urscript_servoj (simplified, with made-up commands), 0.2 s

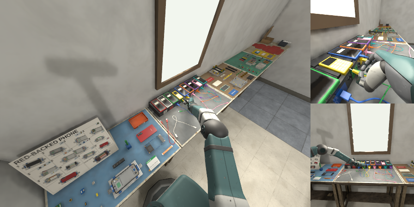R joints -43 75 57 -8 56, 626 586 59, -1 68 -73, 100 3 2, 0, tips 18 38 107, 19 56 108, 6 44 74. Torso joints 698. Base. Head 52 50. Camera -12 234 825, 40 51 -77, 79 -62 0
servoj([-0.7584, 1.3172, 0.9923, -0.1318, 0.9853])
rq_move(255)
set_thumb([0.018, 0.038, 0.107])
set_index([0.019, 0.056, 0.108])
set_middle([0.006, 0.044, 0.074])
set_torso([0.698])
set_base([0.000, 0.000, 0.0000])
set_head([0.9080, 0.8726])

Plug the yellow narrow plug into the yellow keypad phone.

rq_move(250)
set_thumb([0.018, 0.033, 0.107])
set_index([0.018, 0.061, 0.108])
set_middle([0.006, 0.044, 0.075])
set_base([0.000, 0.000, 0.0005])
